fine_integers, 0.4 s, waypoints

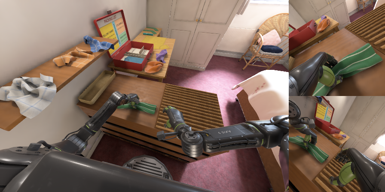R 369 -48 816, 30 24 -92, 93 15 34, 60, tips 15 9 124, 21 84 125, 4 84 125, -13 85 122, -28 87 109. L 491 162 715, 0 -19 -98, -99 11 -3, 27, tips 17 -27 123, 21 -68 125, 4 -70 125, -12 -69 121, -27 -67 109. Base. Head 12 50. Camera 96 16 1314, 63 13 -77, 21 -98 0
36858,-4763,81619,19087,23157,5888,5994,1464,921,12420,2100,8444,12527,401,8388,12520,-1264,8499,12181,-2753,8656,10940,49082,16168,71483,20074,-22404,2206,2747,1651,-2651,12336,2058,-6792,12495,422,-7004,12520,-1234,-6930,12117,-2715,-6736,10947,0,0,0,2083,8722

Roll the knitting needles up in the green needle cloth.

36892,-4755,81603,19088,23158,5888,5995,1467,900,12418,2096,8474,12526,404,8405,12524,-1259,8529,12182,-2754,8652,10942,49044,16229,71697,20070,-22399,2179,1454,1606,-3579,12210,2057,-6426,12469,420,-6610,12479,-1236,-6885,12096,-2715,-6636,10947,-5,-3,1,2061,8725
